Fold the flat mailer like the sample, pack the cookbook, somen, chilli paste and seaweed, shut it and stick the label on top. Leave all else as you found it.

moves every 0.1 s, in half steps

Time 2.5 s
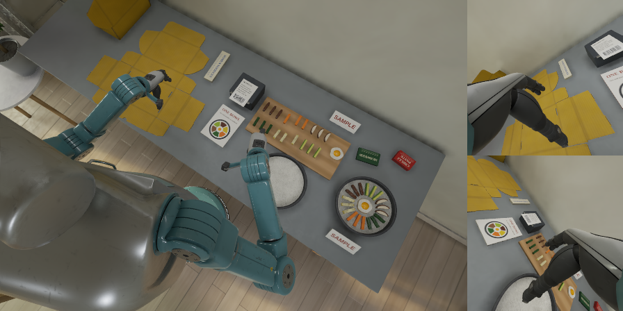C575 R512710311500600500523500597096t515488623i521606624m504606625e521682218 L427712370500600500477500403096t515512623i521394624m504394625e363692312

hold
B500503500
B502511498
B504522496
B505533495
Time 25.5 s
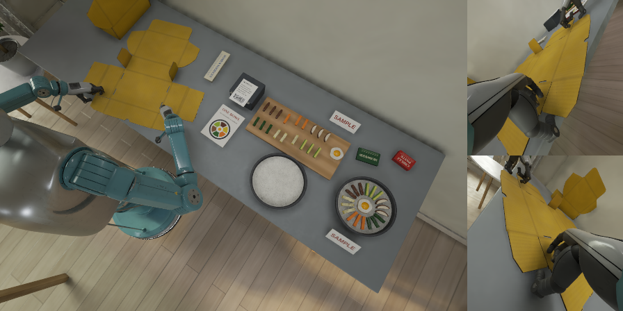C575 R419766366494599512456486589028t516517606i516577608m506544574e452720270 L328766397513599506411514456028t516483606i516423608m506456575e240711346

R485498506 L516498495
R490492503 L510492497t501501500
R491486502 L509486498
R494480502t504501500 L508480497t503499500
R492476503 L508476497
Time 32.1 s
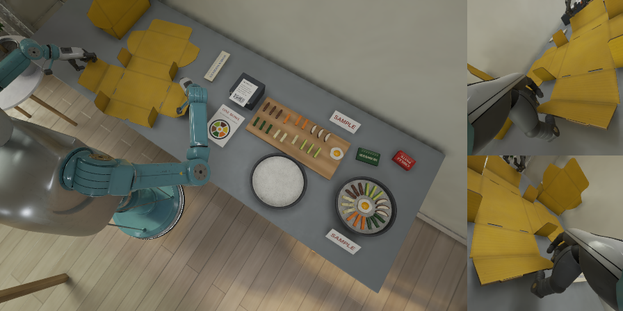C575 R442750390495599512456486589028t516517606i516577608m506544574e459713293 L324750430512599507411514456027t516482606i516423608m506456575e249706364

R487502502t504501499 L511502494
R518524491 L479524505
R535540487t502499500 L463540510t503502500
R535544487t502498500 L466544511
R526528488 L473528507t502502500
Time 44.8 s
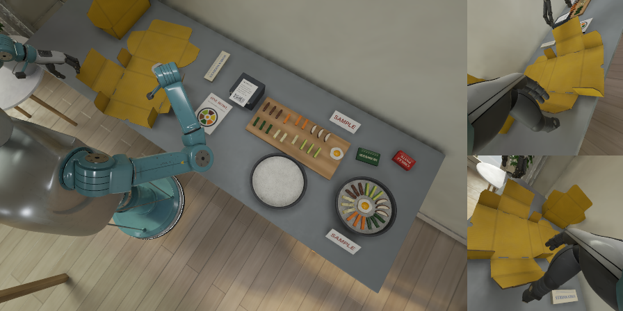C575 R426720385498600503445497584096t515488623i521606624m504607625e462705305 L323724402497600496411496455045t515484625i521424626m504424625e240696364

R467504529502464499500 L516508478496528501500i500503500
R450506540500470497500 L516506478496528501500t501491499i500507499m500504499
R431510551499474498500 L516506478495528504500t500498500i501500500m500501500
R416516555499478498500 L516508478495528504500i500498500
R413518554499480498500 L516508478497526502500
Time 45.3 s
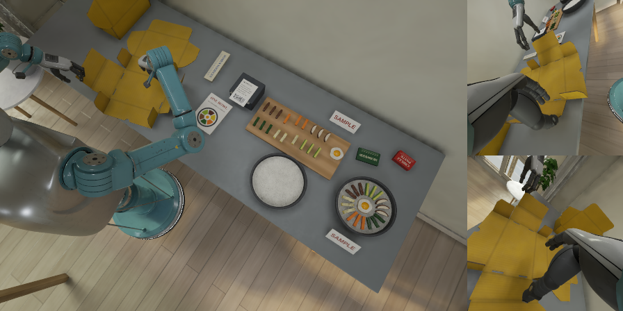C575 R411722396498600501425498566096t515488623i521606624m504607625e453705321 L327726396494600493402492479037t515479624i521427625m504427625e245698367

R411520551499480498500 L516506478496526501500t500502500m500499500
R411522551499478498500 L516508481494528502500
R414530552499478498500 L515512484495528504500
R420542550500478497500 L518514484497528502500
R431560541505484496500 L521520482495528504500
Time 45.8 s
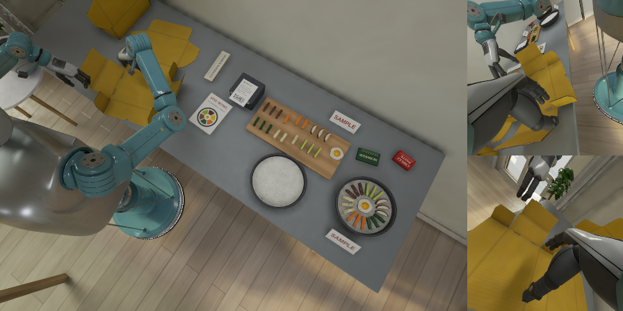C575 R388730409500600499413500550096t515488623i521606624m504607625e436702337 L331729391490599491401490505040t515481624i521426625m504426625e251700371

R443576534508488494500 L527530483496528505500
R456590528507490492500 L534548485496526508500
R465592523507492492500 L536558488497526510500
R471578519506494495500 L531554495499522508500
R480562513505496496500 L525544497499516506500
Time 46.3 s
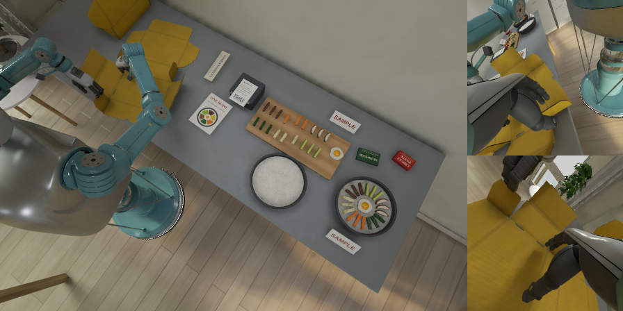C575 R376751416505600505409503542096t515488623i521606624m504607625e422705341 L339740387481598492405484528040t515481624i521426625m504426625e263706374

R489556508503498498500 L513538498500508503500
R497554502 L506538498
R500544500 L502532499
R500532500 L502522499
R500518500 L501510502
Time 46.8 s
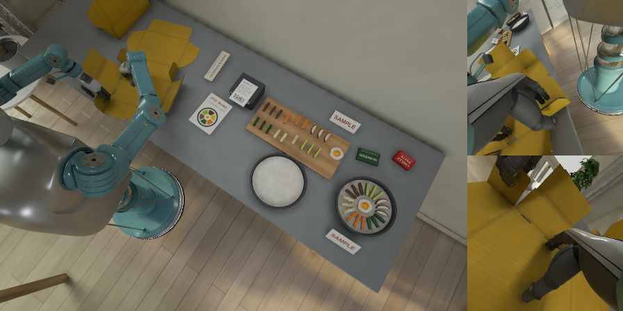C575 R375762418506600507409502541096t515488623i521606624m504605625e417707341 L341749387479597492407483532040t515481624i521426625m504426625e265709373

L501504502
R503516498498500497500m500502501
hold
Rm500503501
hold
Rm499504501
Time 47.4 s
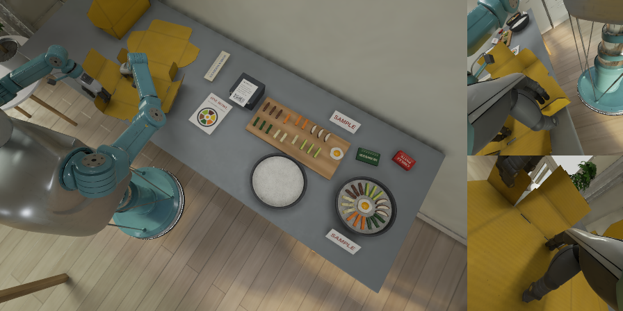C575 R375762418504600509409500540096t515488623i521606624m504605625e418708340 L341749387479598492407483532040t515481624i521426625m504426625e266709373

Rm499504502
hold
Rm499505501
hold
Lt500495500i500504500m500504500
Rm499506500 Lt500494500i500505500m500505500
Li500505500m500505500
Lt500495500i500505500m500505500
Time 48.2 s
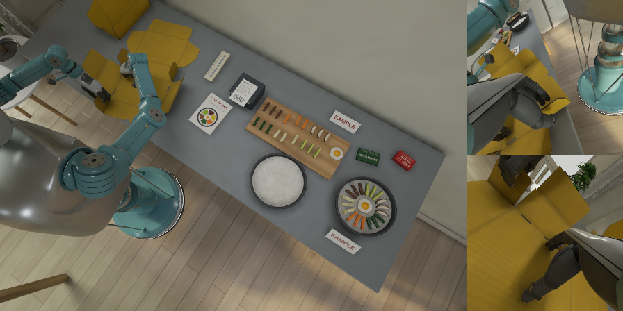C575 R375762418504600509409500540096t515488623i521606624m504605626e418708340 L341749387479598492407483532031t515476624i521431625m504430625e266709373

Rm499506500 Lt500496500i500505500m500505500
Rm499507500 Lt500496500i500505500m500505500
Lt500496500i500505500m500505500
Lt500495500i500505500m500505500
Lt500495500i500505500m500505500
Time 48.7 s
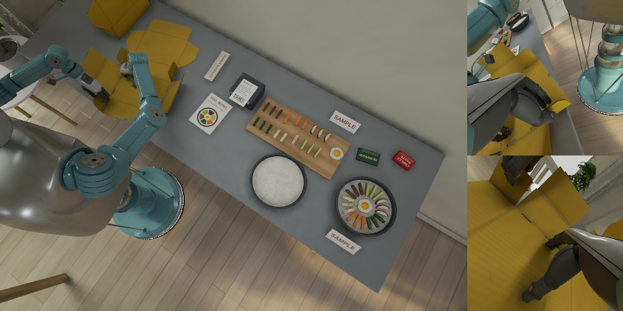C575 R375762418504600509409500540096t515488623i521606624m504608626e418708340 L341749387479598492407483532017t515470625i521438625m504438625e266709373

Lt500495500i500505500m500505500
Lt500495500i500505500m500505500
Lt500495500i500506500m500505500
Rm499503499 L501502502t500495500i500506500m500505500
Lt500495500i500505500m500505500
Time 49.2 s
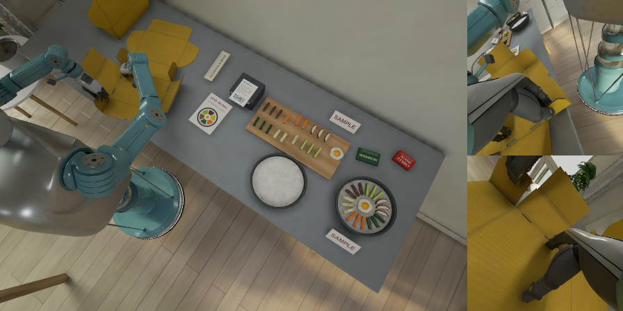C575 R375762418504600509409500540096t515488623i521606624m504608625e418708340 L341749387479598492407483532002t516463625i521446626m504445626e266709373

Rm499502500 Lt500497499i500502499m500501499
Lt501486495i500508496m500503498
Rm500501501 L501502502t502476489i499514493m500506496
Lt503472486i498518491m501509495
Rm500501501 L501500502t503474487
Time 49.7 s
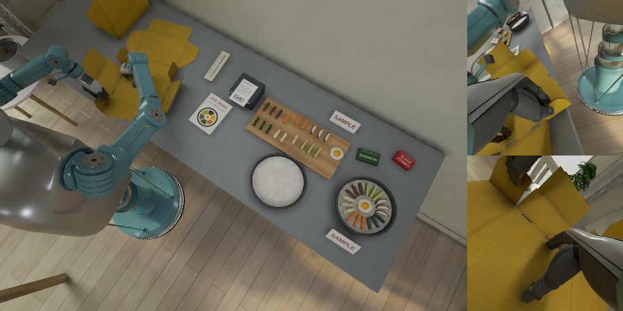C575 R375762418504600509409500540096t515488623i521606624m504608625e418708340 L341750387479598492407483532000t516460624i522448625m504447625e266709373

Rm500500501 L501500502t503474488i497518491m501510495
hold
L502500499
Rm500499501
L502500499
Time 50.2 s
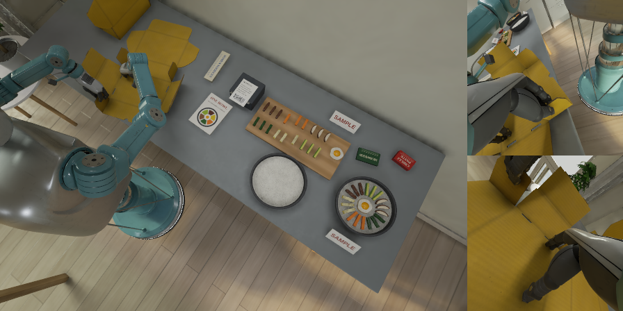C575 R375762418504600509409500540096t515488623i521606624m504608625e418708340 L342750387479598492407483531000t516460624i524449625m505447625e266709373

Rm500499502
L502500499
Rm500499502
L502500499
Rm500499501 L503498500
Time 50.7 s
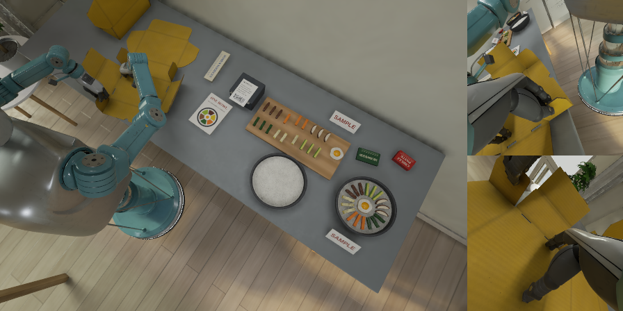C575 R375762418504600509409500540096t515488623i521606624m504607625e418708340 L342750387479598492407483531000t516460624i524449625m505447625e266709373

L505498506
L505496514
Rm500498501 L504496519
L507498522
Rm501498501 L507500527
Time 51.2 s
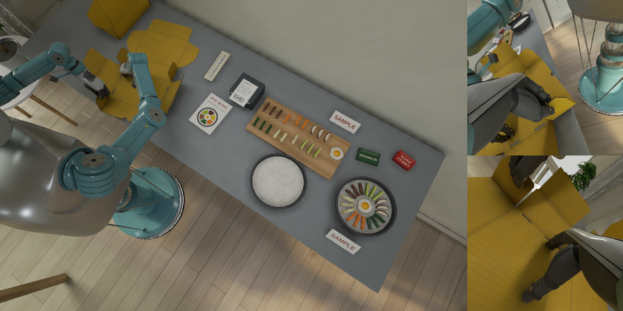C575 R375762418504600509409500541096t515488623i521606624m503608625e418708340 L344749390479597491407483532000t517460624i524449625m505447625e269709374

L510500530
Rm502497501 L509502536
L510506540
L513508545
Rm504495501 L515514546
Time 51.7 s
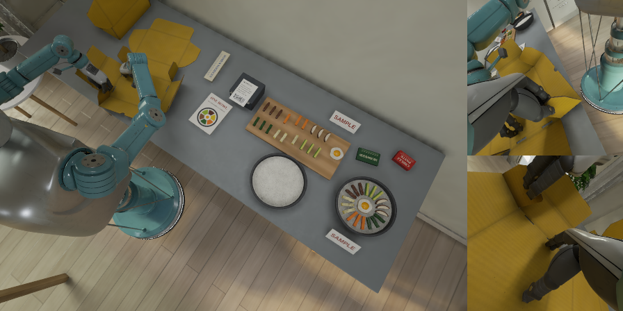C575 R375762418504600509409500541096t515488623i521606624m502608625e418708340 L347748397479597491407483532000t518460624i524449625m505446626e274707377

L513522548
L512530546t502473487
Rm504495502 L509536543
L506538535
Rm503495502 L505540526
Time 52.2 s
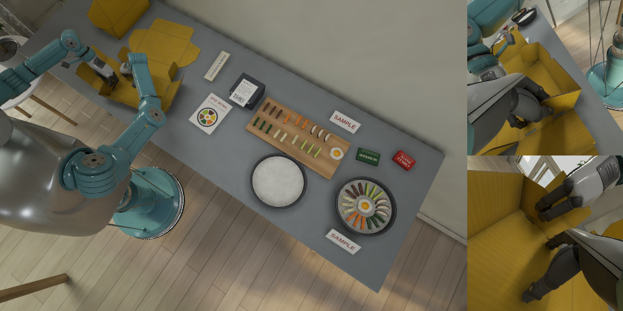C575 R375762418504600509409500541096t515488623i521606624m505607625e418708340 L350752407480597491407483532000t516461624i524450624m505446626e281706380

L501536519
L497528510
Rm502495502 L495520504t506472487i496515493m500512493
hold
Rm502494502
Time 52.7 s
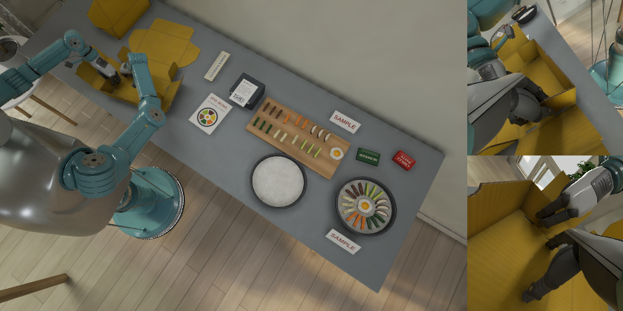C575 R375762418504600509409500541096t515488623i521606624m505607625e418708340 L351755409480598492407483531000t514461624i521450624m506446625e284706380

hold
Lt508472487i499514493m498511494
Rm501495501
hold
Li502512495
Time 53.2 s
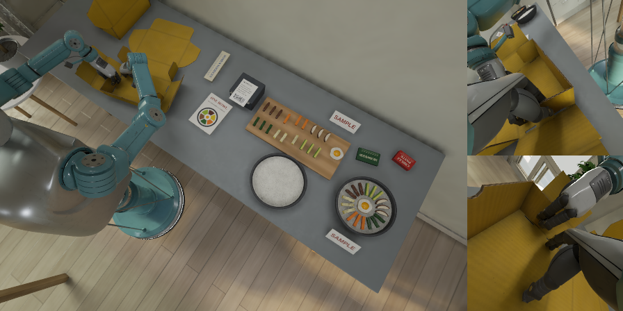C575 R374762418504600509409500541096t515488623i521606624m504606625e418708340 L350755409479598492407483532000t513461624i517450624m503447625e283706380

Rm501495502
hold
Lt507478491i502511496m501508496
L498510501t503492498i501503499m501503499
L497506502t500501500i499500500m500499500
L494502502t500501500i499499500m500499500
R506512495 L492490503t500501500i499498500m499498500
R517500490 L491468504t500501500i499497500m500497500
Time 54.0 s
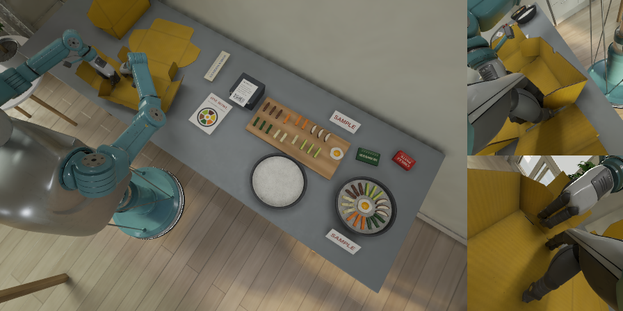C575 R375762418504600509409500541096t515488623i521606624m504607625e418708340 L349753409479598492407483531003t513464625i517448625m503445625e283705380

R530484483 L494446509503500500500t500505500i499493500m500493500
R536476458 L504438532512502496500t501511500i501486500m500489500
R528474434496500498500m500500499 L512442560521504492500t502514500i502483501m501485500
R505486419490500503500m499504498 L522460581527506490500t502512500i503485501m501487500
R479496421483500508500 L529480590530506490500
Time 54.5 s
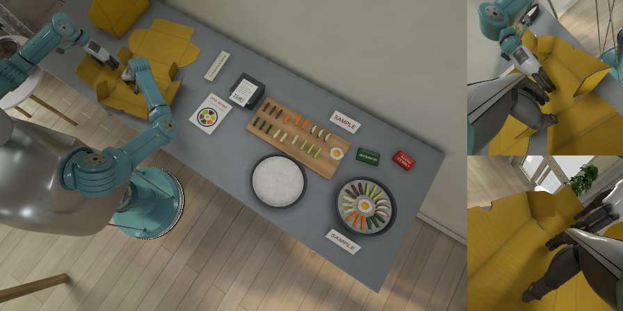C575 R380758403505600503409503541096t515488623i521606624m505604625e429713331 L352740424485598508407483532036t515479625i519428626m504428625e284699385

R448504437486500505500 L532502593530506490500i502496500
R430508452 L532520591532506489500
R440514472 L531534579532506489500
R464522489 L528540564528504491500
R486528498 L519538539522504493500
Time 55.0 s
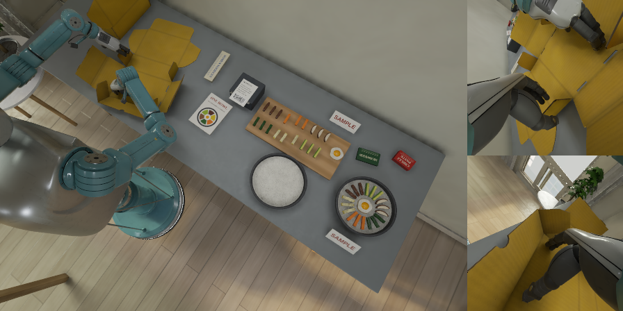C575 R367761394503600499409504541096t515488623i521606624m504606625e426718327 L360746445494594533407483532040t515480625i521426626m504426625e294696387

R497526500 L510532513514502495500
R502518499 L500520500
Rm499502501 L499510498503500500500
Rm499503501
hold
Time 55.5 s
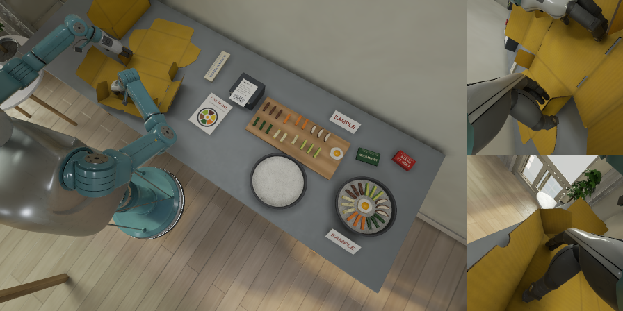C575 R367762394501600501409501541096t515488623i521606624m504605624e425719326 L361749445495592538407482532040t515481625i521426626m504426625e294698385

Rm499503501
Rm499504501
L500502503
R502516499m499505501 L501502504
Rm499505501 L501502504
hold
Rm499506501
hold
Rm499507500
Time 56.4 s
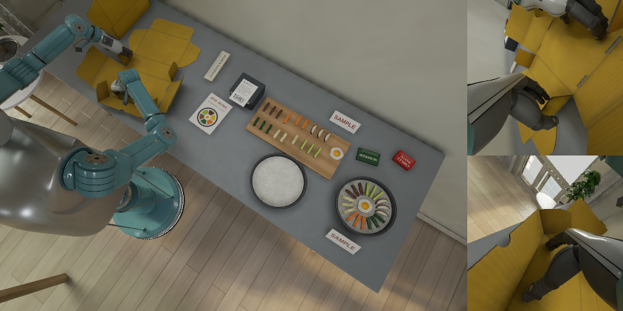C575 R367762394500600501409500541096t515488623i521606624m504604626e426719326 L361749446495592538407482531040t515481625i521426626m504426625e295698386

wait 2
Rm498508499
hold
Rm498508499
hold
Rm499507500
hold
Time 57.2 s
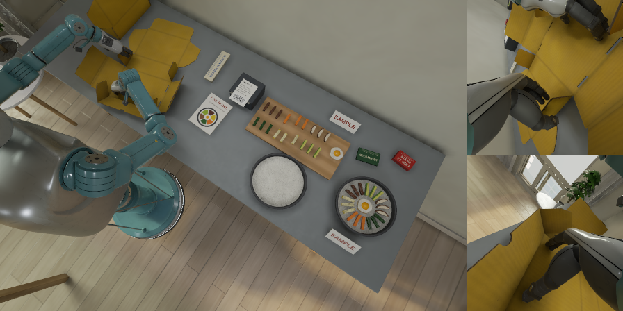C575 R367762394500600501409500541096t515488623i521606624m504607625e426719326 L361749446495592538407482531040t515481625i521426626m504426625e295698386

hold
hold
hold
Rm499505499
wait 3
Rm499504500 L500502503t500494500i500504500m500504500
L501502504499502498500t500493500i500506500m500505500
L502502506m500505500
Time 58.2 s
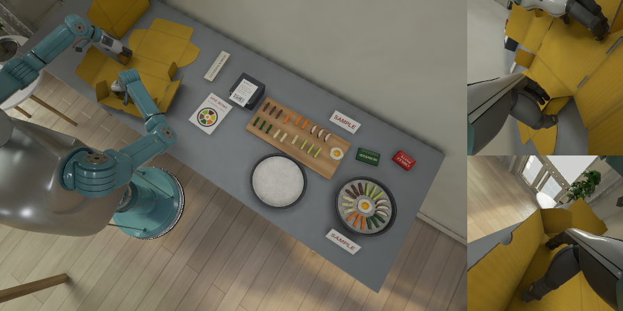C575 R367762394500600501409500541096t515488623i521606624m504608625e426719326 L361750446495593538407482532032t515476625i521429626m504429625e295698386

L504502505500502500500t500494500i500506500m500505500
Rm499503501 L504500505t500495500i500506500m500505500
Lt500495500i500506500m500505500
L501502504t500495500i500506500m500505500
L501502504500502500500t500495500i501506500m500505500
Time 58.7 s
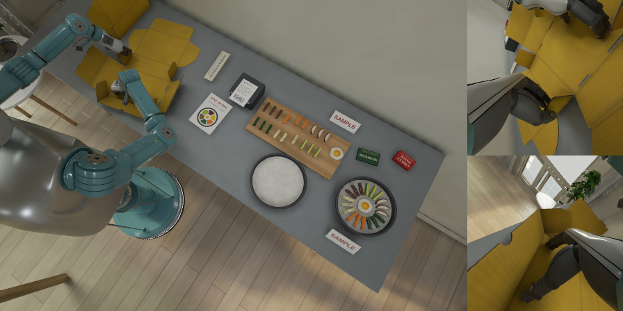C575 R367762394500600501409500541096t515488623i521606624m504607625e426719326 L361750447496592538407482533016t515469625i521438626m504436625e297697386

L502502506t500495500i501506500m500505500
L502500506500502500500t500495500i500506500m500505500
Rm499503500 L502502506t500495500i500506500m500506500
Lt500494500i500506500m500506500
L504502505500502500500t499498500i500503500m500506500
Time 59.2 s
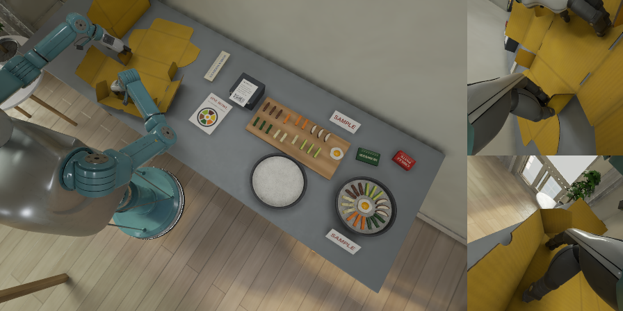C575 R367762394500600501409500541096t515488623i521606624m504607625e426719326 L362750448496592538408482534002t516462625i522446626m504445626e298696386

Lt500493498i499506498m500502499
Rm500502501 L502502506500502500500t501483493i498513494m500504497
Lt502472488i498517492m501506496
L498498501502502499500t503469485i498518491m501507496
L495496494503500498500m500505497
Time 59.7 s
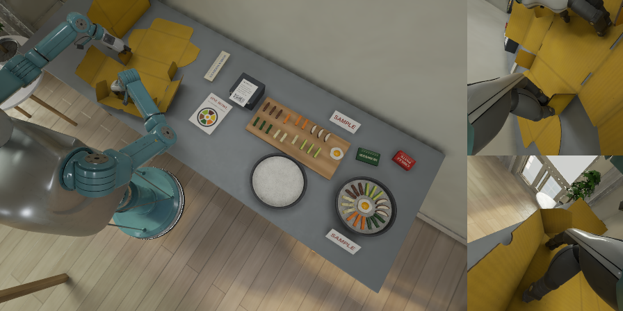C575 R367762395500600501409500541096t515488623i521606624m504608625e426719326 L362749448497592538408483535000t516462625i523449626m505449624e299696386

L492496486504500499500
Rm500500501 L490496480504502499500t502472486i496519490
L489496476504502499500
Rm499499501 L487496472506502498500
L485496466506502498500
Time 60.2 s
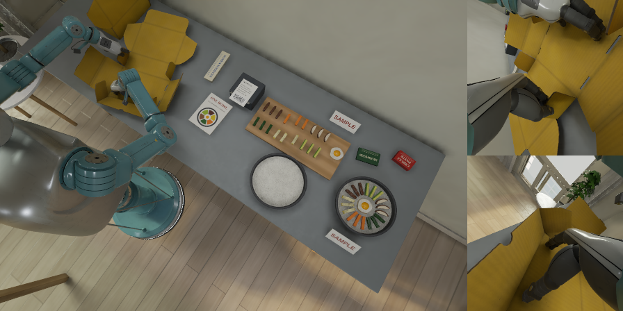C575 R367762395500600501408500540096t515488623i521606624m506609625e425719326 L360748444499590544408482535000t515460624i520447626m504448623e290700384

Rm498498501 L486498461505502496500
Rm497497501 L485502456506502498500e448518484
L481508451508502497500e443518480
Rm496496501 L479514448508502497500
L478522447508502497500
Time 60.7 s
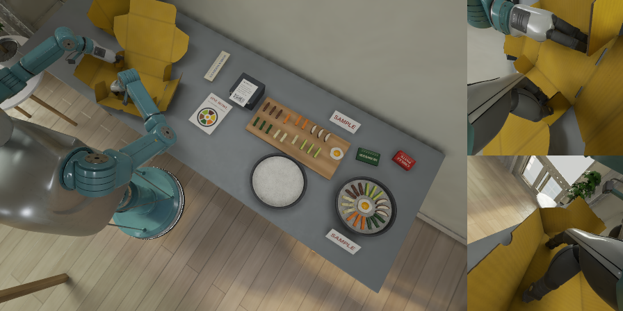C575 R366762394500600501408500540096t515488623i521606624m506609625e425719326 L357746434504585552408483535000t514459624i520447626m504448623e276705380

Rm496495502 L479530448506502498500t504473487i499522489
L481534454506502498500
Rm497494502 L485538464504502499500
Rm497494502 L489536471503502500500
L491530482
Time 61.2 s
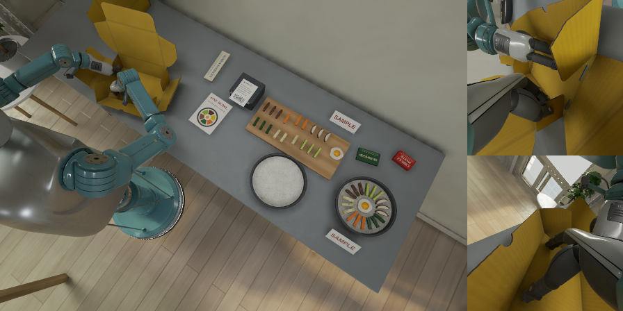C575 R366762394500600501408500540096t515488623i521606624m504608625e425719326 L353751425507580559408483535000t515460624i521447626m504449623e267710373

Rm497493502 Lm501504499
hold
hold
Rm497493502
Rm497492502
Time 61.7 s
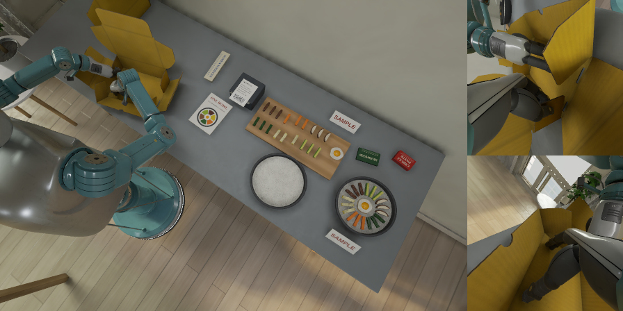C575 R366762394500600501408500540096t515488623i521606624m504608625e425719326 L353752424507580559408483535000t516460624i521447626m504449623e266710372

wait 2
Rm497492502
Rm497491502
R510514503t500504502i500497501m498492502
R521498505495506494500t500513502i500489502m500490501
R536476508495510494500t500517501i500484501m500486500
R545446504499508496500
R546420495506502498500t500510500i500490500m500490500
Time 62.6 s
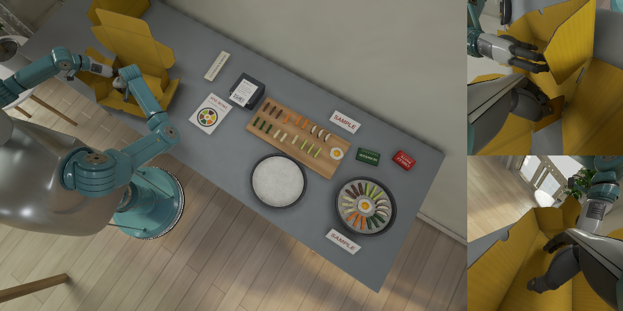C575 R373754395502600500410502544072t515505624i521589625m504594625e429717326 L353752424507580559408483535000t516460624i521447626m504449623e266710372

R536414478510498497500i500496500m500490500
R518418464512498499500i500496500m500495500
R486438448510496497500m500495500
R455464436509496496500t500505500m501500500 Lt502474488i498523489m500503499
R436482428509496496500t500499500m500499500
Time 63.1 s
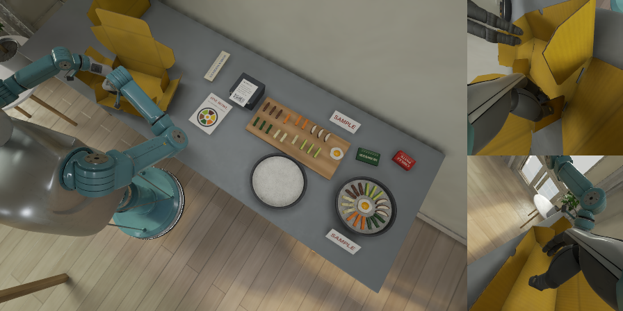C575 R371738382505599511409500541059t515511625i521585625m504586625e437716322 L353752424507580559408483535000t516460624i521447626m504449623e266710372

R430490430509496496500t500499500m500499500
R441518437509496496500
R453552450511498494500
R472572466509500496500
R487572480509500496500
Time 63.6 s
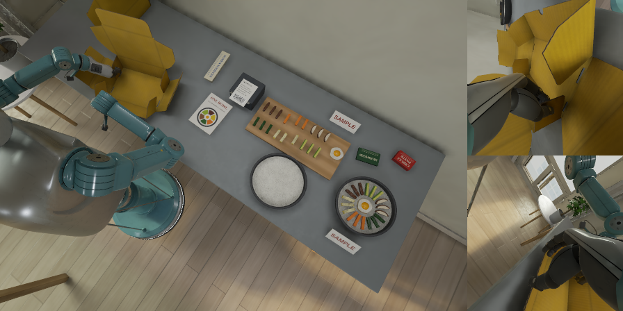C575 R359748369509598520408500540060t515509625i521585625m504585625e432724314 L353752424507580559408483535000t516460624i521447626m504449623e266710372

R500552500 L498512501498502501500
R507524520
R513500535
R518488544497500502500
R518482544 L499514498503500500500
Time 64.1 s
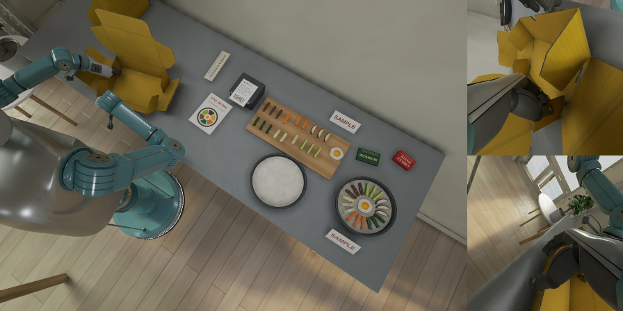C575 R361751375508597521408499539060t515509625i521585625m505584625e433724314 L353752424508580560408483535000t516460624i521447626m504449623e266710372

R518482541496502501500 L499514496510502497500
R519486539494502502500 L498514497515504496500
R516490535493502500500m498500500 L498514497518504494500
R515492534494502499500 L498516497521504492500
R513494530496502501500m498499500 L498516497524506492500
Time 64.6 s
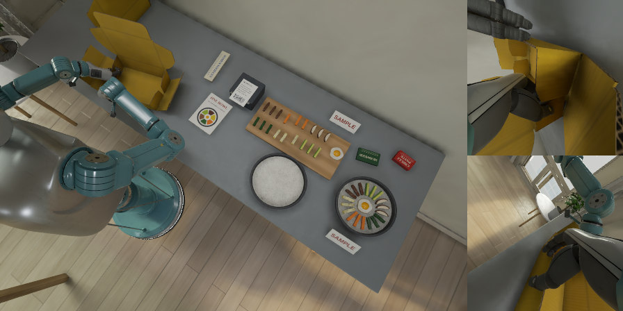C575 R364747383507598517408500539060t515509625i521585625m504585625e433720320 L353753424515567572408483535000t516460624i521447626m504449624e262713367

R510496520 L496514495524506492500
R506498511 L496512495524506492500
L498512497524504492500
L498510497520504493500
R502500503498500501500 L499510496515504494500
